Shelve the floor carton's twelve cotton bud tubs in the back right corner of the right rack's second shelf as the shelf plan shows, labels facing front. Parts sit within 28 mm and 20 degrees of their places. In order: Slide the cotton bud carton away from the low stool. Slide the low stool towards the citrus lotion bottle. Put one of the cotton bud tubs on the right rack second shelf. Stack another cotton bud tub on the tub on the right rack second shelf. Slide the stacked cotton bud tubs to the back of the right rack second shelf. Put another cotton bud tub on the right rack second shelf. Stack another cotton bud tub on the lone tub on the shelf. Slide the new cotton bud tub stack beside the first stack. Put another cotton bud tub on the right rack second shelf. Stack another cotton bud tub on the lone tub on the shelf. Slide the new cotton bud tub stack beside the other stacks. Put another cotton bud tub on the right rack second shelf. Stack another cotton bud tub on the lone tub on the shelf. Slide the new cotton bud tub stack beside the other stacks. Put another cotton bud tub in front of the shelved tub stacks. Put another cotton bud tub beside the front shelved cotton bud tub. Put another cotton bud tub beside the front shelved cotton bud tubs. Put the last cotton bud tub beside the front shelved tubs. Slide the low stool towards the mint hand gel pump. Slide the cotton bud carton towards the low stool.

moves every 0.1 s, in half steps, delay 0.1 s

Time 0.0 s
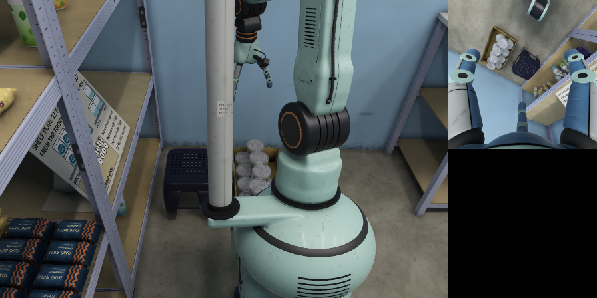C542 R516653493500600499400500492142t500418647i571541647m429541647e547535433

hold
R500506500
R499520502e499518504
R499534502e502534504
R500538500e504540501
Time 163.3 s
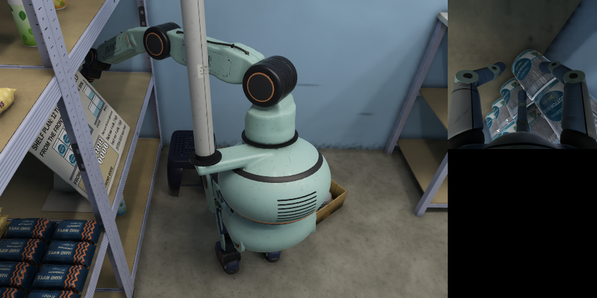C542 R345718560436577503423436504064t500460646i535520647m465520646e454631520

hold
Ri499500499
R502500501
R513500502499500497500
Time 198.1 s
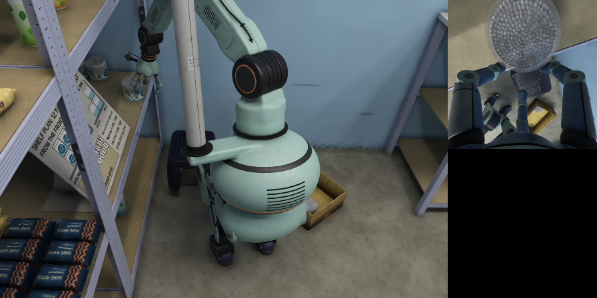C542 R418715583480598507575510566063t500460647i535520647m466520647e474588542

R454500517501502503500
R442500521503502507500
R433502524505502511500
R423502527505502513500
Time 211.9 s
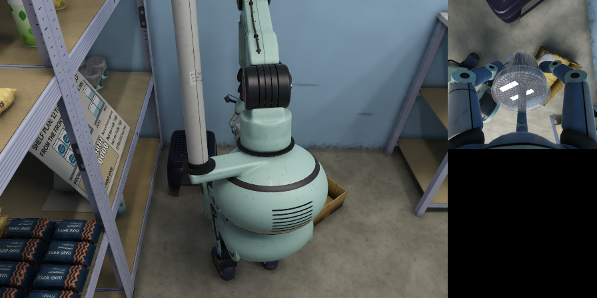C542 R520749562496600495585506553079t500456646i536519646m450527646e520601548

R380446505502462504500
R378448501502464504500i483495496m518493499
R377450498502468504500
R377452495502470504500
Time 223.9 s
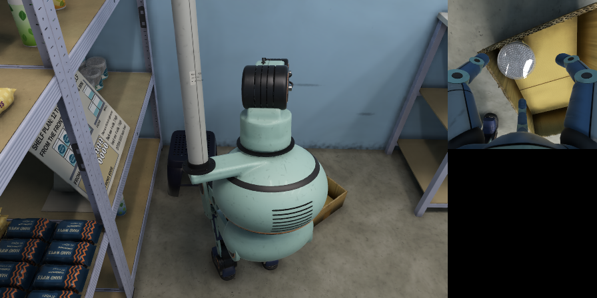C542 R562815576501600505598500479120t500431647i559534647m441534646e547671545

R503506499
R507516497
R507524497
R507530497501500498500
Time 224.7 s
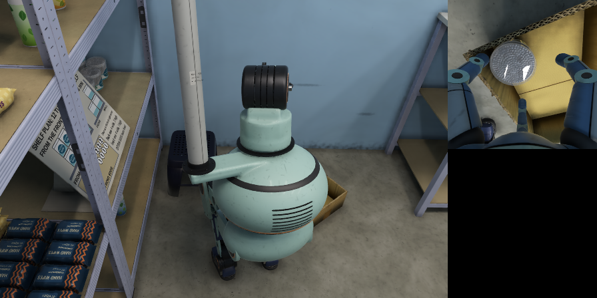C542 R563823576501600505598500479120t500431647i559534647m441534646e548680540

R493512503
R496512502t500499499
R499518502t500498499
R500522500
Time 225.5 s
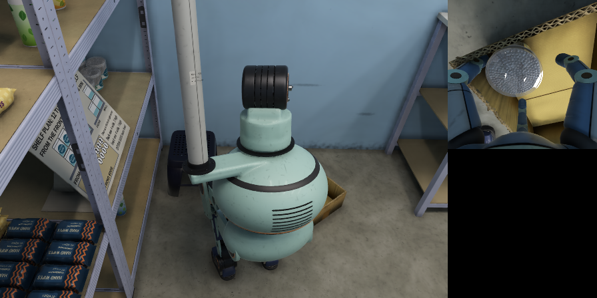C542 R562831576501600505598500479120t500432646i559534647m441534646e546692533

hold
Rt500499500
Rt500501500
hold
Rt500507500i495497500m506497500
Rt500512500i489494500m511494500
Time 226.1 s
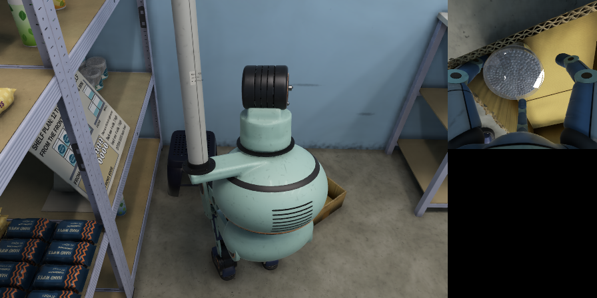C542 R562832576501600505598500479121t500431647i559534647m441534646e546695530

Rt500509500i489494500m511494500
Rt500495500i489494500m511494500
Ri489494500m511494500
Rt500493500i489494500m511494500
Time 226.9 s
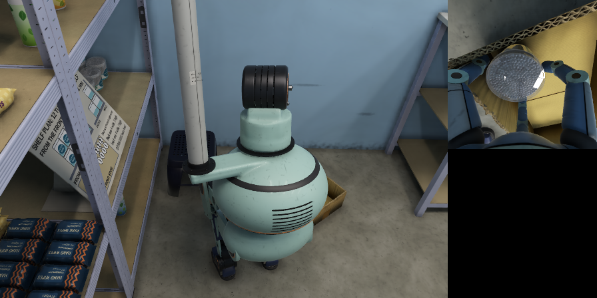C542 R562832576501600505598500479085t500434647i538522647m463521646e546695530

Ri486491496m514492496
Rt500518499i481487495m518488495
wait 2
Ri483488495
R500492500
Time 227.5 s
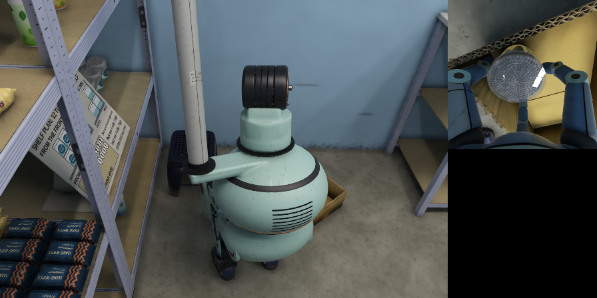C542 R562832576501600505598500479079t500442647i536523646m465522646e546695530

R502482501
R504468501
R506452499
R508424498
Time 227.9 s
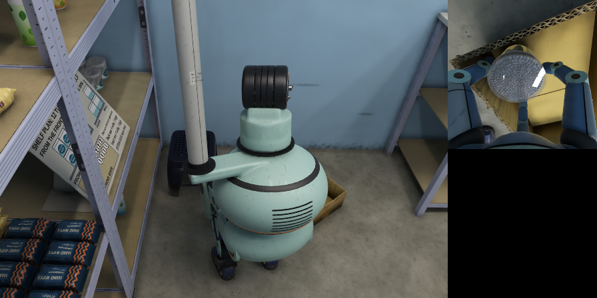C542 R562828576501600506598500479079t500442647i536523646m465522646e547688535

R511400495
R513382495i482488495m518489495
R512382494
R506404495
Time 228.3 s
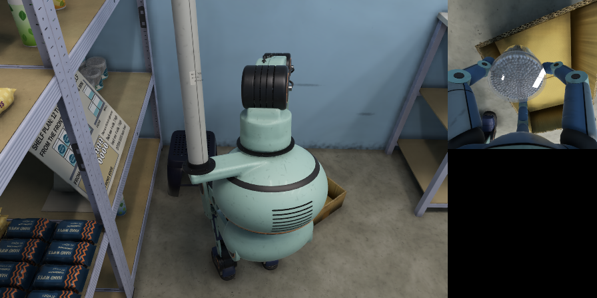C542 R565808576501600506598500479079t500442647i536523646m465523646e549663548

R503434495i483489495
R501466496
hold
hold
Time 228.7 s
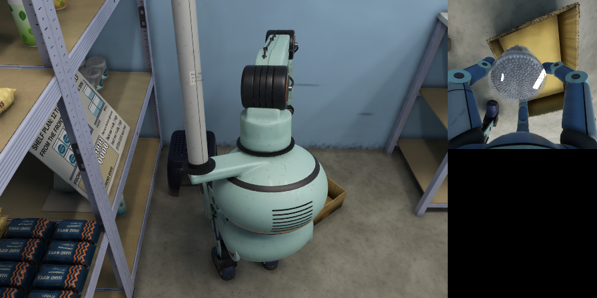C542 R566792575501600506598500479079t500443647i536523646m465523646e550647551

hold
R484492501497498501500
R466482503497494501500
R442466504497488501500i482489495m517490495
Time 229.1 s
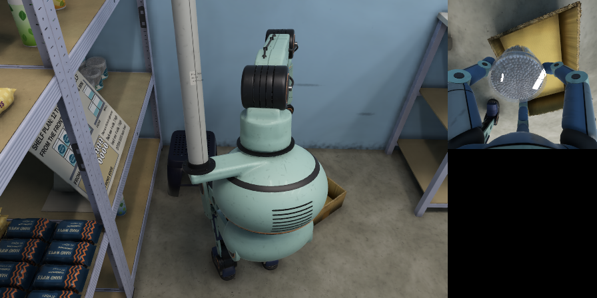C542 R564792575501600505598500480079t500443647i536523646m465523646e549646551

R418454502493484503500
R403442499493480503500
R396436492493480503500
R394434488493480503500
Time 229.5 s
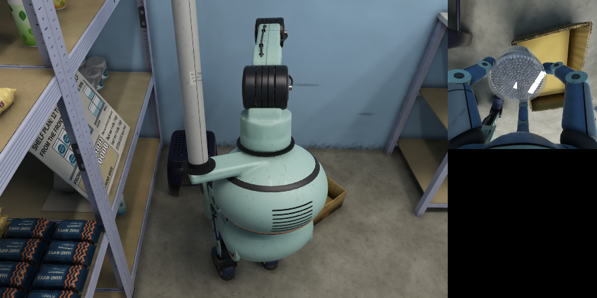C542 R548782575499600501600501492079t500443647i536524646m465523646e538636554

R394434485493478503500
R395434483493478503500
R396434482494480501500
R396436482496480502500
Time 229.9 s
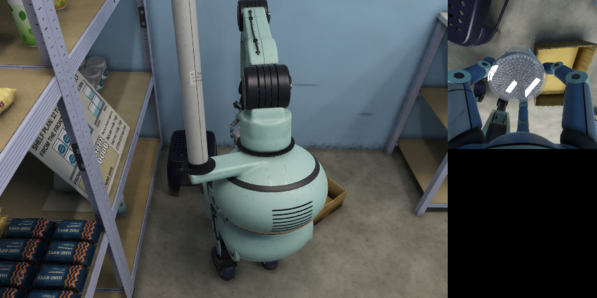C542 R524767572498600497600502508079t500443647i536524646m465523646e522620553

R396436482496480502500
R397436480498480503500
R395436479499480502500i482490496m518490496
R394436478499480502500
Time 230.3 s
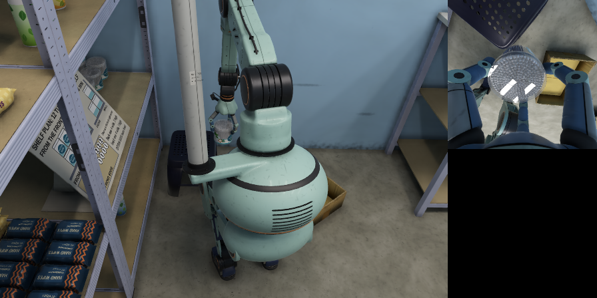C542 R502753568498600495597503523079t500443647i536524646m465523646e507607548

R394436478501482503500
R394436473501482503500t500515499i481488495m519489495
R394434471502482501500
R398434469502482501500
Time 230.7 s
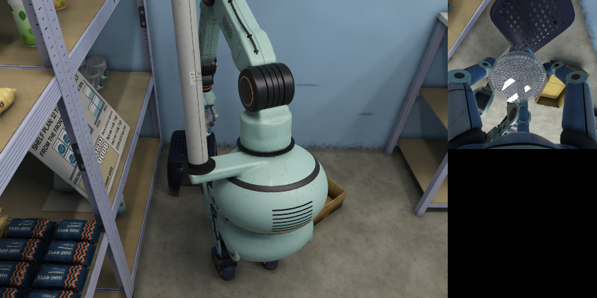C542 R478739563498600495593504537079t500443647i536524647m465524646e495595539

R400436465503484502500
R400434462503484502500i482489495m519490495
R404432460502484501500
R405432459503486502500
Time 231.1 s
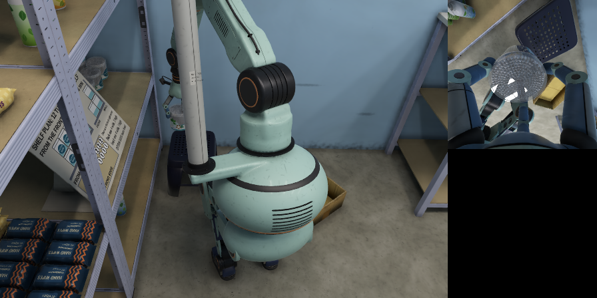C542 R456725556498600498587503549079t500444647i536524647m465524646e485585528

R405432459504488501500
R402432462506488502500
R398438471506488502500
R400460501503492502500
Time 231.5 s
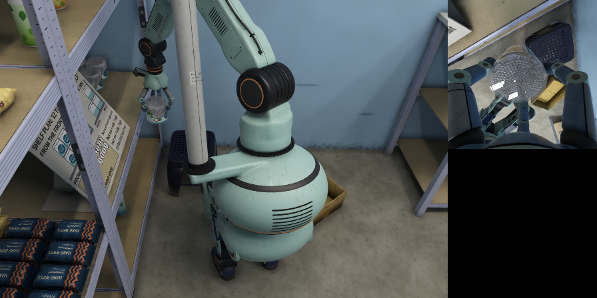C542 R435710547498600502581501558079t500444647i536525647m465524646e479577517

R401486531502496501500
R414510548
R430522549i481490495
R453530540
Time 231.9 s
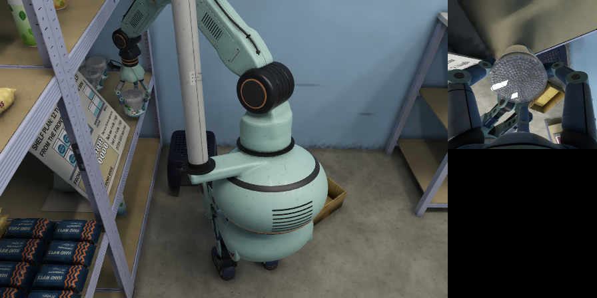C542 R413705552498600503579500561079t500444647i536525647m465524646e470585516

R472534527
R486530513
R495522504
R500514500
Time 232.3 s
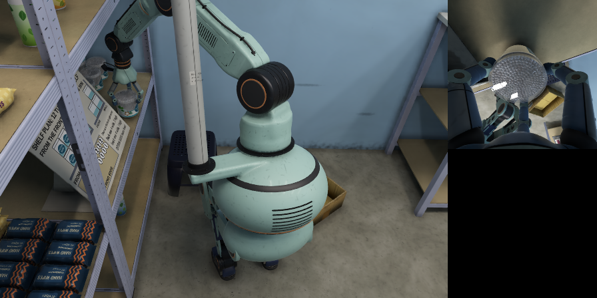C542 R406712558497600503579500561079t500444646i536525647m465524646e465596519

R502508501502498501500
hold
hold
hold
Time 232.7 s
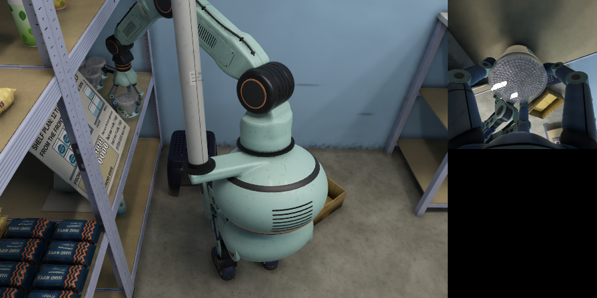C542 R406714558497600504579500562080t500443646i536525647m465525646e465597519

R500502500t500507500i490495498m510495498
Rt500501500i500500501m500500501
Rt500498500i502501500m498501500
Rt500496500i503502500m497502500
Rt500493500i512505499m488506499
Ri512504500m487505500
Rt500499500i509502500m490502500
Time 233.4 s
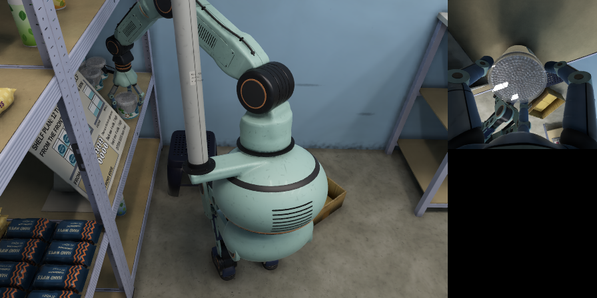C542 R406714558497600504579500562094t500438647i543528647m458528647e465597519

Rt500505500
R495500497t500505500i503500500m497500500
R487500494
R486492493
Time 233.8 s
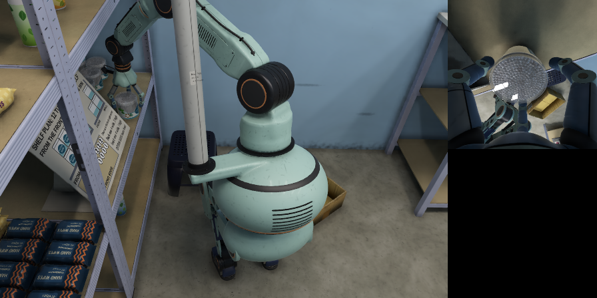C542 R405714558497600504579500562100t500441646i550529647m450529647e465597519

R493478495m499500500
R498462499
R500448500499498502500
R506448499499496504500t500512500i490494500m510494500
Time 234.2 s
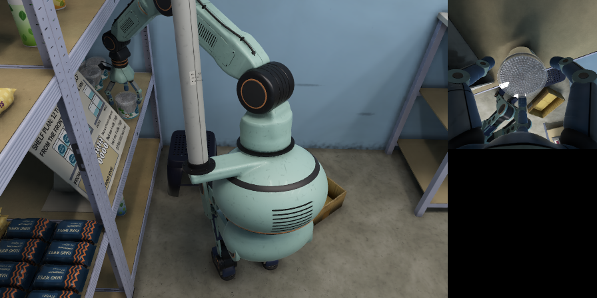C542 R404708557496600504578500562102t500441646i551530647m449530647e465595518

R517462500499492509500
R530478499499486512500t500510500i490494500m510494500
R543492498499482512500t500505500i490494500m509494500
R552500499499482512500t500503500i496497500m504497500
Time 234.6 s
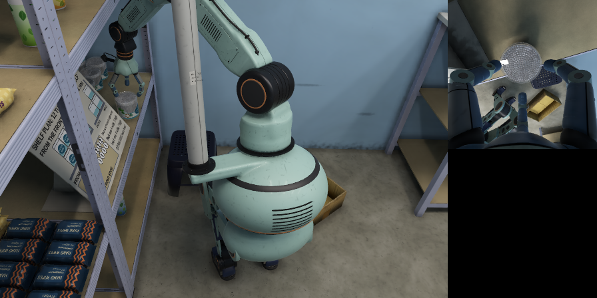C542 R408701557489599503573506568079t500453647i541524647m459524647e471586517

R554504499499482512500t500504500i496497500m504497500
R550510498500480510500t500505500i497499500m503498500
R542522500503482507500t500505500
R527532499502484504500i495497499m505497499
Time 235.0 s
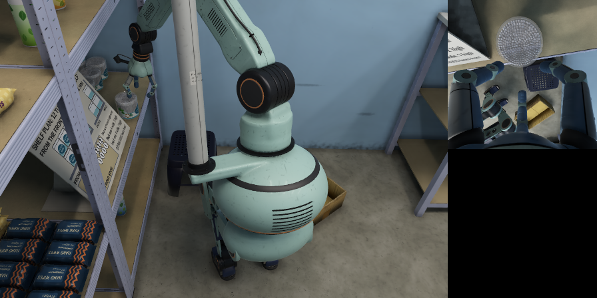C542 R419703556480598502561511578067t500458647i536521647m464520647e479579518

R511538498502486501500t500501500i499499500m501500500
R503540499t500501500
R500538500501496498500
R500532500
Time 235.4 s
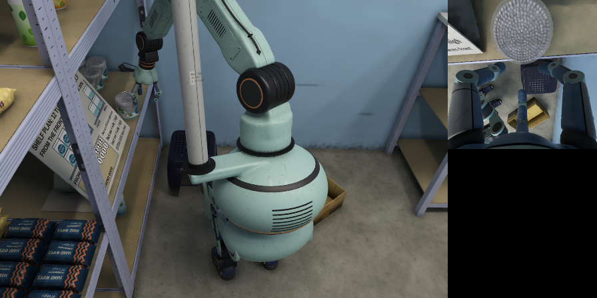C542 R422711556479598501555511583063t500460647i534519647m466520647e479582521

R500524500
R494514501
R486506500
R476502500
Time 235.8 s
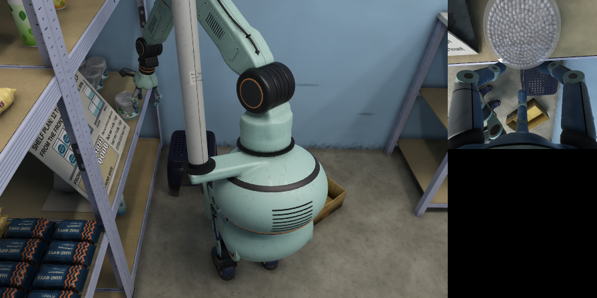C542 R421715556480598501554510583063t500460647i534519647m466520647e477586522

R467500502501500503500
R454498503
R443500502501500503500
R430502503501500506500
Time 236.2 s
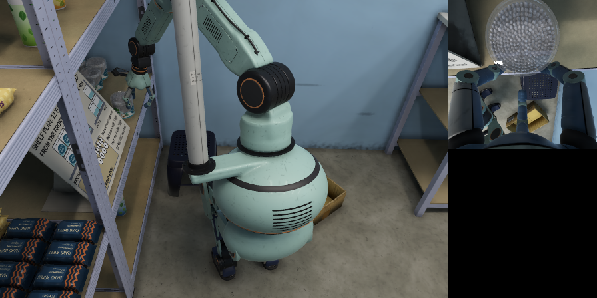C542 R412715557479598501554511583063t500460647i534520647m466520647e473589522

R415502504500500510500
R409502505500500510500
R407502504501500513500
R407502504501500516500
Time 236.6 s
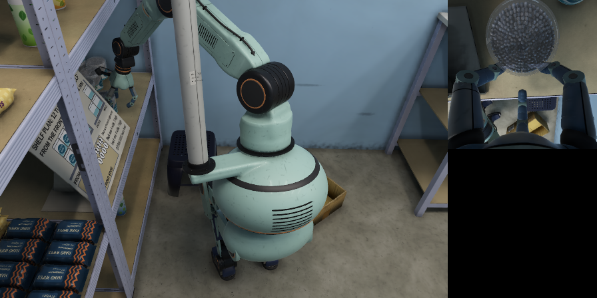C542 R393716558473596502553514583063t500460647i534520647m466520647e466598520

R410502504501500516500
R420502503501500513500
R434502503501500513500
R450502502502500511500
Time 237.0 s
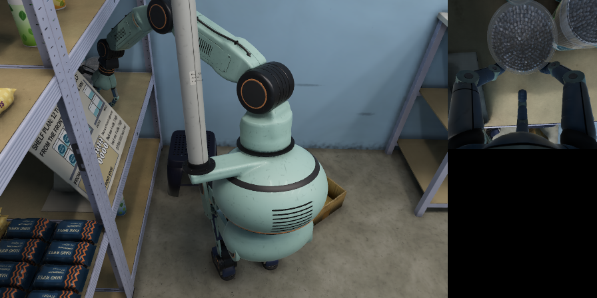C542 R375716559464593502552518584063t500460647i534520647m466520647e459609519

R469500503502500508500
R483500503
hold
R498500499
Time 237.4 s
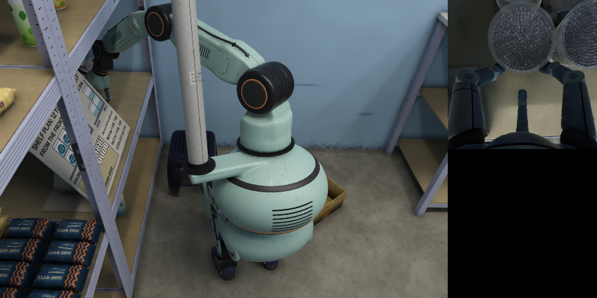C542 R368717559460592502551520584063t500460647i534520647m466520647e457615518

hold
hold
hold
R516500501499500497500
R539500500499500494500t500505500i495497500m505497500
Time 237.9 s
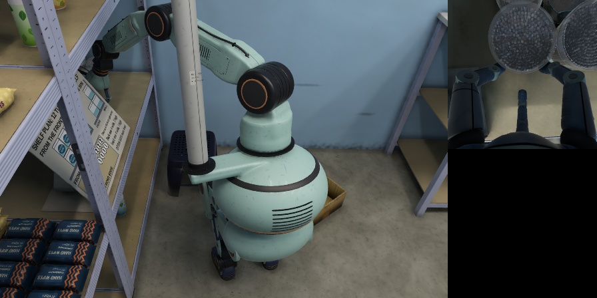C542 R368717559460591503551520584063t500460647i534520647m466520647e457615518

R570498500500500490500
R598494499499500484500t500505500
R618488498500500483500i496498499m504498499
R625486499500500483500t500508498i490494497m510494497
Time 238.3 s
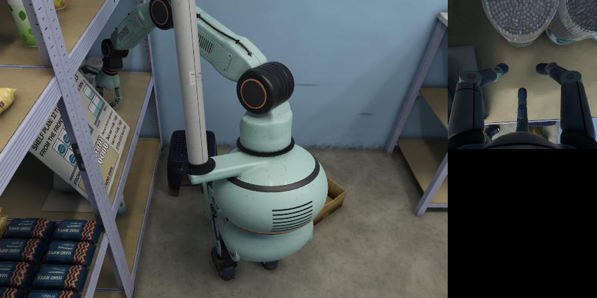C542 R383716559466594502552517584053t500465647i530517647m470517647e462604520

R627490502499502484500t500501500i499500500m501500500
R626498511497504486500m498501501
R612518538500510490500
R594540567502518494500
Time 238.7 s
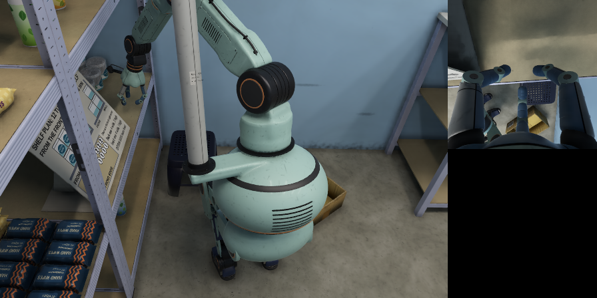C542 R411714560476597502555512583046t500468646i526515646m474515646e473590522

R587558582504520498500
R583564581507522500500i501500500
R587566575512524501500
R591564572515524503500
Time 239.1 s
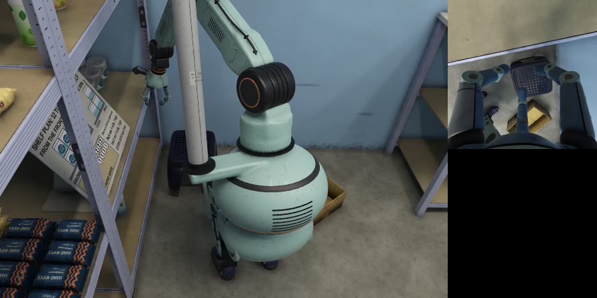C542 R430725575478597508567509574049t500467646i528517647m472516647e480595531

R592558571518524502500
R594556572519524501500
R596558569519524501500
R594560565517522500500
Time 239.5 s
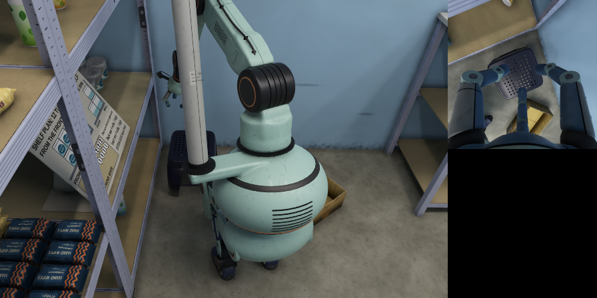C542 R451738592480595523579502561050t500467647i529516647m472516647e488604539

R583570552516518499500
R565576535513514499500
R541566518508508498500
R515546506504504501500
